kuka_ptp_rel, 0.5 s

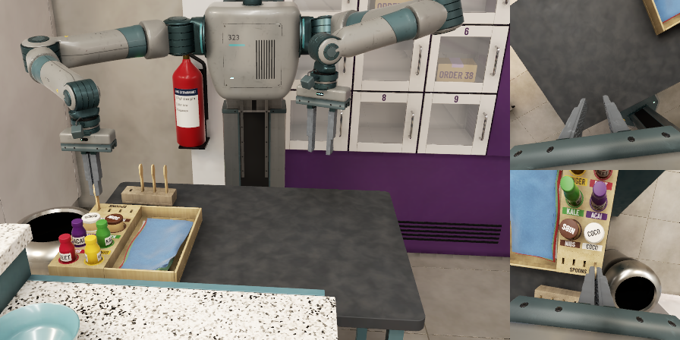R joints 88 62 -94 103 87 -84 46, 577 -406 99, 0 0 -100, -8 -100 0, 3. L joints 112 40 -110 118 -78 77 48, 529 185 199, 1 -1 -100, -43 -91 0, 38. Torso joints 712. Base. Camera 1843 41 731, -91 -2 -41, -2 100 -1

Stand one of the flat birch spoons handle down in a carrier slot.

R: PTP_REL {A1 0.00, A2 -0.15, A3 -1.04, A4 -0.17, A5 -0.22, A6 1.02, A7 0.03}
R: GRIP(4.4)
L: PTP_REL {A1 -0.24, A2 -0.02, A3 -0.13, A4 0.05, A5 -0.30, A6 -0.20, A7 0.09}
SET_torso({t1 2.7})
